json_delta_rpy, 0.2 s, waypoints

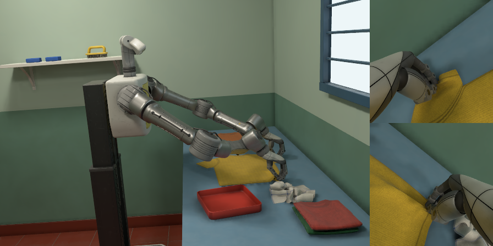R 724 -166 816, 1 0 -100, 100 -1 1, 0, tips 21 58 126, 25 64 134, 6 57 131, -11 61 131. L 803 137 816, 1 0 -100, -100 0 -1, 0, tips 19 -50 129, 25 -62 135, 6 -61 133, -11 -60 131. Base. Camera 313 -1794 1482, 0 98 -22, 100 -1 -7

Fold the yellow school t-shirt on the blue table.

{"right": {"position": {"x": -3.2, "y": 0.2, "z": -3.1}, "rotation": {"roll": -0.1, "pitch": 0.4, "yaw": 0.0}, "thumb": {"thumb_x": 1.0, "thumb_y": 18.9, "thumb_z": -11.5}, "index": {"index_x": -4.0, "index_y": -23.1, "index_z": -9.5}, "middle": {"middle_x": -1.0, "middle_y": -4.6, "middle_z": -0.9}, "ring": {"ring_x": 0.0, "ring_y": -1.2, "ring_z": 0.0}}, "left": {"position": {"x": -4.1, "y": -0.4, "z": -5.1}, "rotation": {"roll": 0.1, "pitch": 0.5, "yaw": 0.0}, "thumb": {"thumb_x": 1.0, "thumb_y": -18.0, "thumb_z": -9.0}, "index": {"index_x": -3.0, "index_y": 18.5, "index_z": -7.5}, "middle": {"middle_x": 0.0, "middle_y": 5.9, "middle_z": -2.5}, "ring": {"ring_x": 0.0, "ring_y": 1.9, "ring_z": 0.0}}, "base": {"forward": 0.2, "left": 0.1, "turn_left": 0.0}}
